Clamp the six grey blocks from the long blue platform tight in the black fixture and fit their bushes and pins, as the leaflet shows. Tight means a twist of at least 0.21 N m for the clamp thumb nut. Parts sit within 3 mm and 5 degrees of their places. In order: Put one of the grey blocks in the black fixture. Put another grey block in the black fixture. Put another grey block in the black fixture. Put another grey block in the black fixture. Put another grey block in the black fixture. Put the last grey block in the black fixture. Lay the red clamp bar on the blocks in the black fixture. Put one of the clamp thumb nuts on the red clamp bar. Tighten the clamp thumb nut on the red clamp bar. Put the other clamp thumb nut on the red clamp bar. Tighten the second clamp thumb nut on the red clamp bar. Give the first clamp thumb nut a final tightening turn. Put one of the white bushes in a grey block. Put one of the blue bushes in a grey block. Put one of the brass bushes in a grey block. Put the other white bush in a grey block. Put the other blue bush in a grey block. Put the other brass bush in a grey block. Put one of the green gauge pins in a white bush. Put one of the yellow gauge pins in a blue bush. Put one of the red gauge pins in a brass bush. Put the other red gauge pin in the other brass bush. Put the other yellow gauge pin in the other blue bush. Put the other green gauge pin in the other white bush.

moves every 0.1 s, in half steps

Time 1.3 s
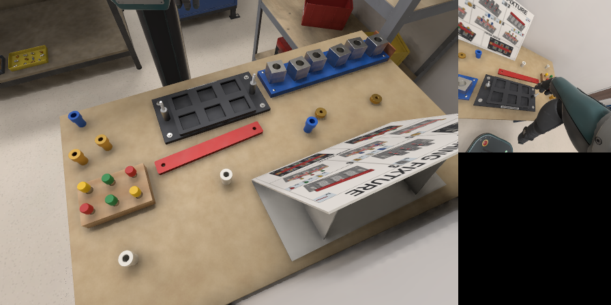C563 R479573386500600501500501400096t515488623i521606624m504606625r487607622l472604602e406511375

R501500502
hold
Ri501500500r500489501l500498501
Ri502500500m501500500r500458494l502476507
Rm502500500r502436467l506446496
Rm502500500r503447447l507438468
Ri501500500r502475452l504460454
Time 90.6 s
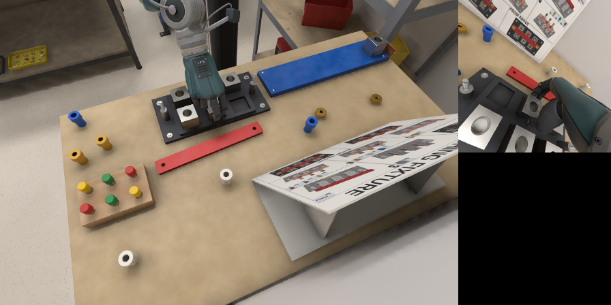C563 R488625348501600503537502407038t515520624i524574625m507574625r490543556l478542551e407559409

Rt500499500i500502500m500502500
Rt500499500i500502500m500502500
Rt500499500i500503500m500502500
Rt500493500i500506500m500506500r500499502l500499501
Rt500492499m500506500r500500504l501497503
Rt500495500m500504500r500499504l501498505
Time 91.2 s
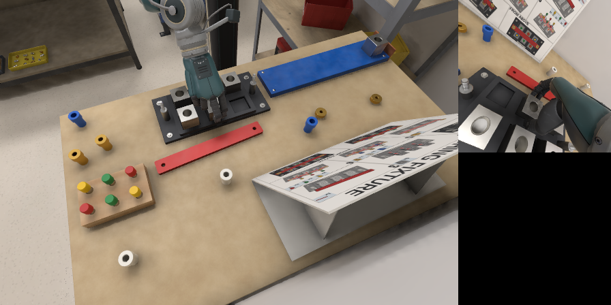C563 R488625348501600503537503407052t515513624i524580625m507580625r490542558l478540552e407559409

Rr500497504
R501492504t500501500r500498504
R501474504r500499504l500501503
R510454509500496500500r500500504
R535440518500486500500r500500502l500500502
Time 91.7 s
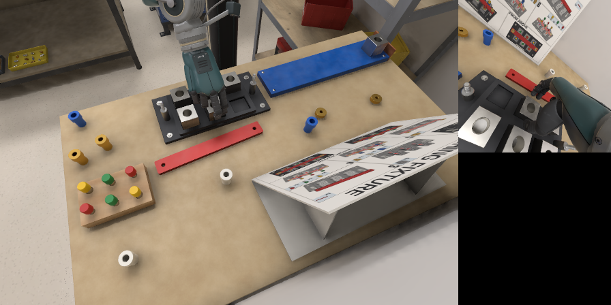C563 R488620349501600503538503408054t515512624i524581625m507582625r490540564l478540557e406557409

R559440530498478501500r500500502l500500502
R581458541498474501500
R592478548500472500500l501500501
R594490549500468500500e544496463
R594496549500466500500
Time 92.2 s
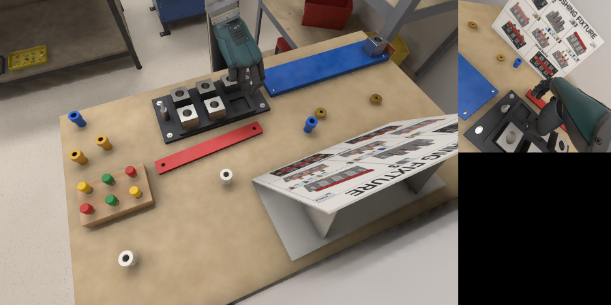C563 R509611359500600502560502420054t515512624i524581625m507582625r490540566l479540559e415556402

R595498551500464500500
R595498551499462498500
R595498551499462498500
R593500551500460500500
R594500549500460500500e570504470
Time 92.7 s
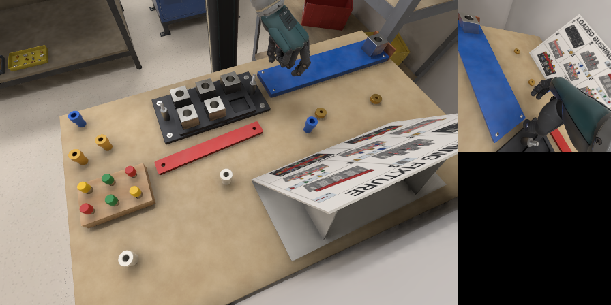C563 R532610371500600502582502442054t515512624i524581625m507582625r490540566l479540559e432558392

R594500549499460498500e573500473
R595500551499458498500
R593498551499458498500
R594496549499460498500
R594498549500460500500
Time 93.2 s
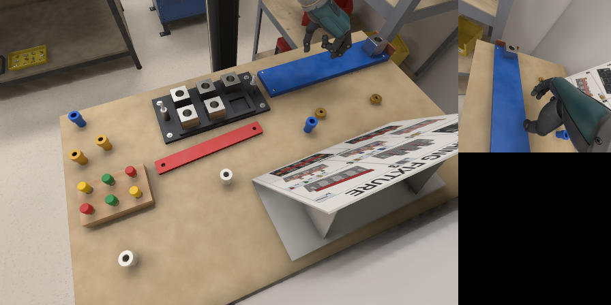C563 R560610385499600502598501482054t515512624i524581625m507582625r490540566l479540559e454559386

R594500549498462501500e592506494
R593500550499462498500e594504499
R593498550499464498500
R593498550499466498500
R593500551499468498500
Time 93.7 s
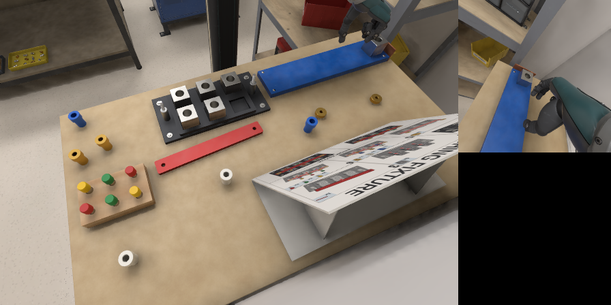C563 R585610398499600501599500517054t515512624i524581625m507582625r490540566l479540559e481560387

R593502550500470500500
R592504548498472501500
R581508543497476499500e590508538
R557514531499484498500e564508531
R533516517499492498500
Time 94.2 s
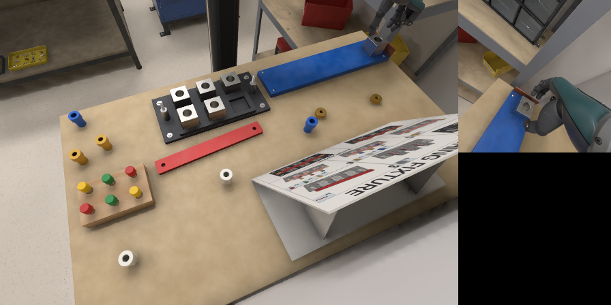C563 R607612409499600501592501540054t515512624i524581625m507582625r490540566l479540559e505563396

R512510508499496498500
R501502504
hold
hold
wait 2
R498500501
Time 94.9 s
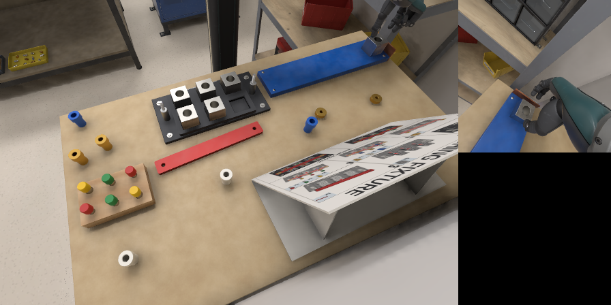C563 R609614410500600501591500541054t515512624i524581625m507582625r490540566l479540559e507564397

hold
hold
R496514501
R496528500
R496534500
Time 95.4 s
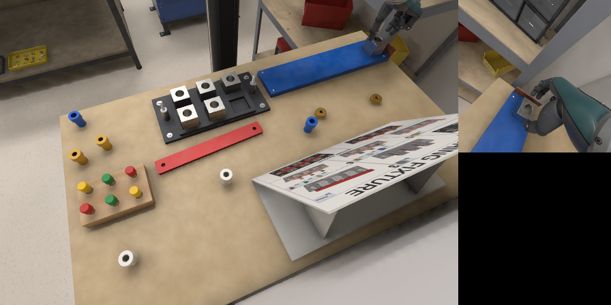C563 R608617410500600501591500541054t515512624i524581625m507582625r490540566l479540559e506566397

R498530501
R498524501
R499516503
R499508503
hold
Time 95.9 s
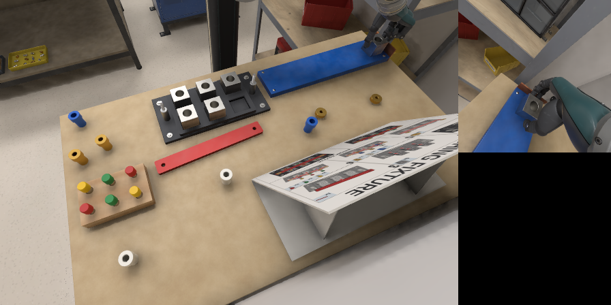C563 R608622409500600501591500541054t515512624i524581625m507582625r490540566l479540559e506569398

hold
hold
Rt500506500i500494500m500495500
R501498502t500511500i500489500m500489500
Rt500508500i500492500m500492500
Rt501509499i499497499m499497499r500500499l500500499
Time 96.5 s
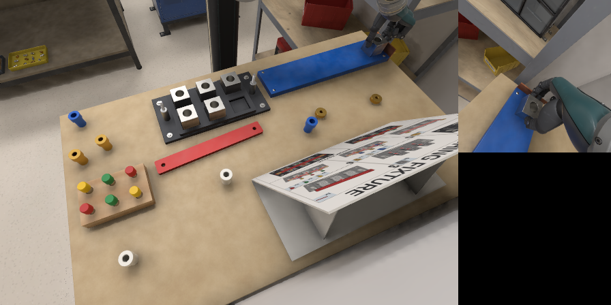C563 R608622409500600501591500541041t515518624i524574626m507575625r490540566l479540559e506569398

Rt502523494i498491498m499492497r500500497l500500498
Rt504538487i498483496m499485494l500500497
R499488503t504538486i498481495m500483494r500500497
R499466503500504500500t504539485i498477494m500479493r500500497l501500498
R493438498500510500500l501501498e488458485
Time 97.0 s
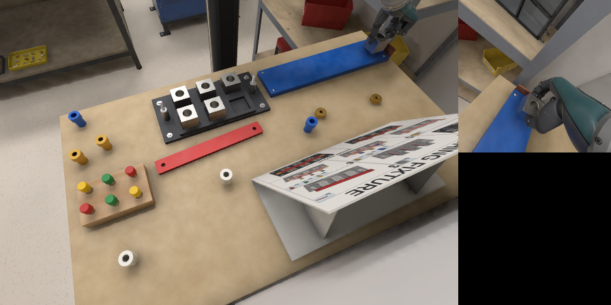C563 R608618409500600501592500539038t515522624i524575625m507575625r490540562l479540556e506568397

R481414495500518500500m499479493r500500497l501501498
R464408484500524500500l500500498
R445418474500528500500r500501497l500500498
R426442465500530500500
R414466456502532499500t504538486i498480495m499481494r500501497l500501498e407474470
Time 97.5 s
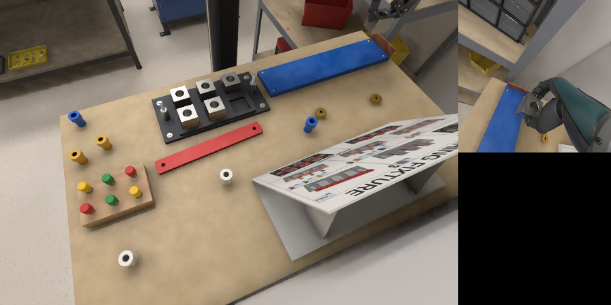C563 R597599404500600500598500519038t515521624i524574625m507574625r490541559l479540553e492554389

R406486453502534499500e404478475
R406494453501536502500t504536487m499482494r500501498l500501498
R405498456501538502500i498481495
R407498455500538500500t504534488i498482496m499483494r500501499
R407502455501538502500r499502499
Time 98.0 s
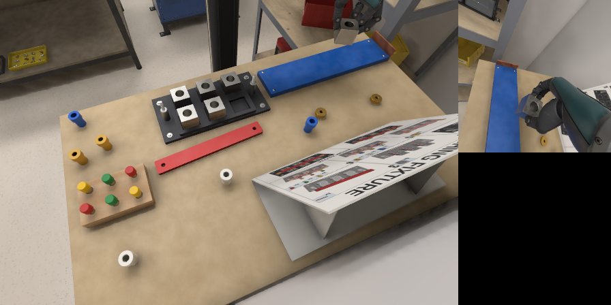C563 R568598389501600501598500481038t514521624i524574625m507574625r490542556l478542551e465551385

R407500455501540502500e412492507
R409498454499540503500e414492510
R407500455499540503500t504533489e416496516
R407500455501540502500i498483496m499484495e422496520
R408498452500540500500t503532489e423496524
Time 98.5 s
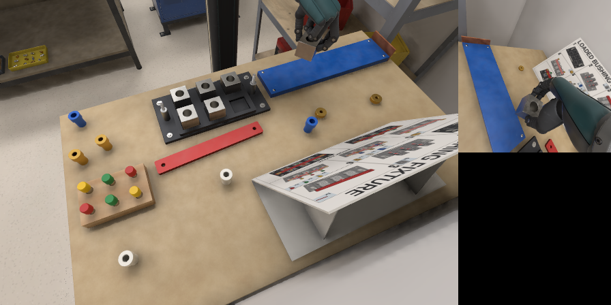C563 R545598377500600501586501449038t515521624i524574625m507574625r490543556l478542551e441549388

R408498452500538500500e425500527
R407498455499538503500e432500529
R407500455499538503500e434502530
R409504454501536502500t504533489i498482496e439502535
R412518455501532502500e444506533
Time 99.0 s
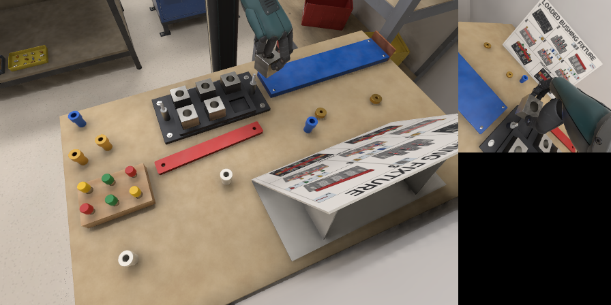C563 R517599362500600501560501420038t514521624i524574625m507574625r490543556l478542551e423549397

R419538459500532500500e452512532
R436562469500530500500
R458580480499526503500
R477578490499520503500
R492560497500514500500
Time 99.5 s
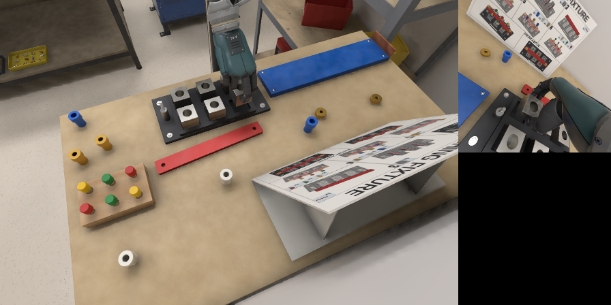C563 R504617355500600502539502408038t514521624i524574625m507574625r490543556l478542551e416556401

R499536503500508500500
Rt504532490i498483496
R501500504
hold
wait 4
R503496501
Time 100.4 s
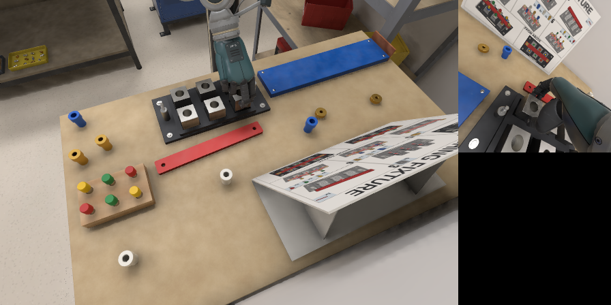C563 R504620355500600502537502407038t515521624i524574625m507574625r490543556l478542551e416558401

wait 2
R501498504
hold
R500502504
R500506504503502501500
R501508504
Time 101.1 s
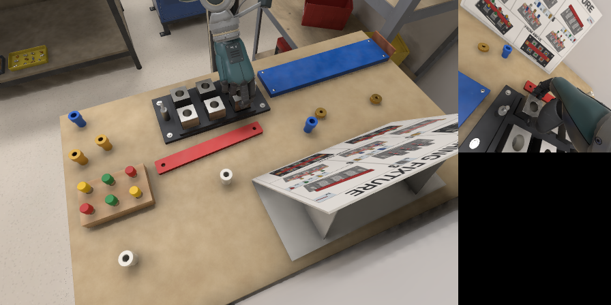C563 R504621355499600503536503407038t515521624i524574625m507574625r490543556l478542551e417558401

R501506502
R501504502
R500504500
R500506500
R501504502
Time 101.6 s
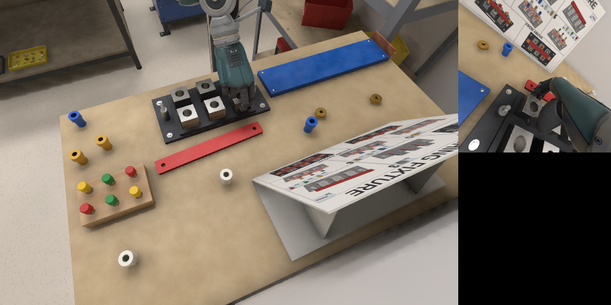C563 R504623355499600503536503407038t515521624i524574625m507574625r490543556l478542551e417559401

R501504504t503533489
R501506504
R501506504
hold
R501502502t504534488i498482495
hold
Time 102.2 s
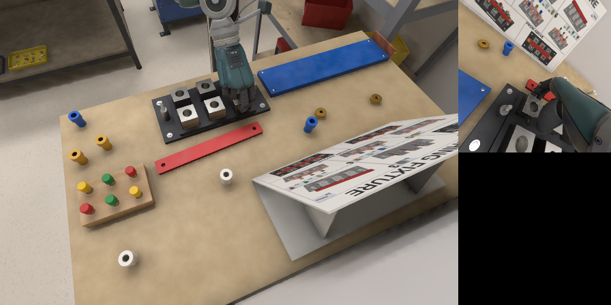C563 R504625355499600503536503407038t514521624i524574625m507574625r490543556l478542551e417559401

hold
R501498502
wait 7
Rt503527492i498487497m499487496
Rt501509498i499495499m500496499
Rt500499500i500501500m500501500
Rt500499500
Rt500499500i500502500m500502500
Rt500499500i500502500m500502500
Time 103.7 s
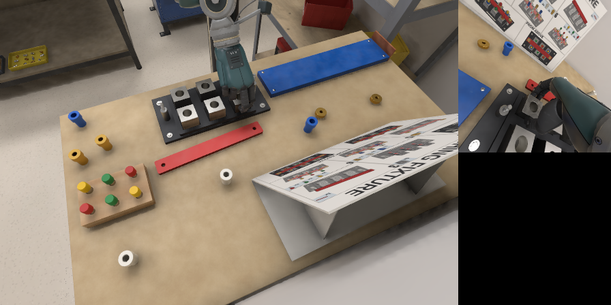C563 R504625355499600503536503407043t515518624i524576625m507576625r490543556l478542551e417559401

Rt500494500i500506500m500506500r500499501l500499501
Rt500491500i500507500m500506500r500499502
Rt500494500i500504500m500504500r500498506l501498505
Rt500498500r500499504l501499504
R501496504r500498507l501498504
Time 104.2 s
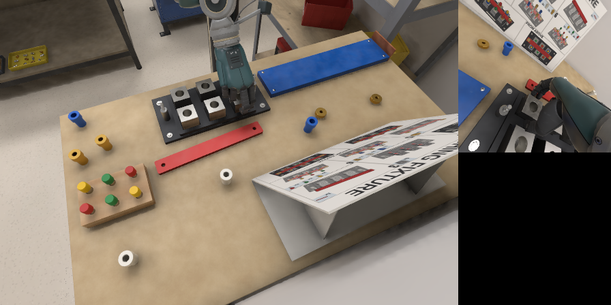C563 R504625355499600503536503407055t514511624i524582625m507582625r490541560l478540555e417559401

R501480502t501501500l501498503
R496460495r500499504l501499503
R484442476500498500500r500500502
R472438455500496500500
R460452432497496499500i499500500l500501501
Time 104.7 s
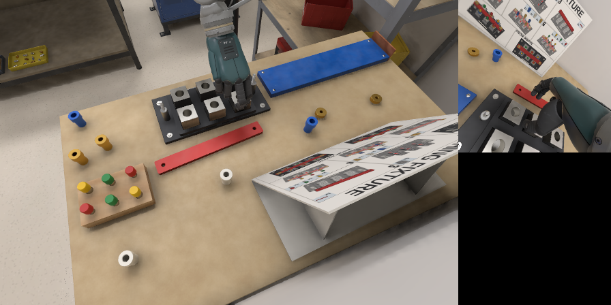C563 R501614350499600503538503407055t515512624i524582625m507582625r490540565l479538558e415555402

R451476420498496501500
R449498415498496501500
R453516418497496499500l500500501
R460544432497496499500e509512494
R470562452498496501500e513512490
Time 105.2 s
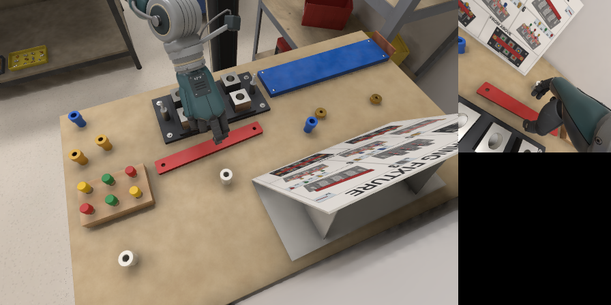C563 R488615328500600502541502409055t515512624i523582625m507582625r490540566l479539560e415556402

R483560474e512520493
R494544491e507520497
R501524502e504508499
hold
hold
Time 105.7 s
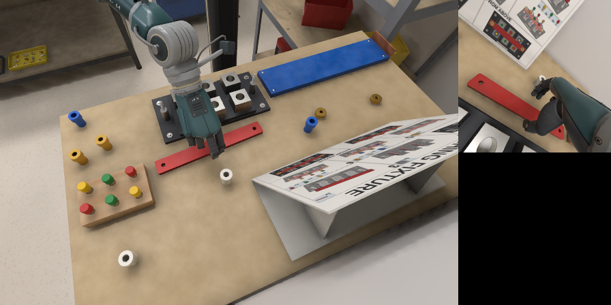C563 R486626324500600501542501409055t515512624i523582625m507582625r490540566l478539560e417559401

hold
R499518503497498499500t500502500i500498500m500498500
R500536504497498497500t500508500i500496500m500497500l500500499
R500538504497500497500t500502500i500498500m500498500l501500500
R501528504t500509499i500496500m500496499l500500499
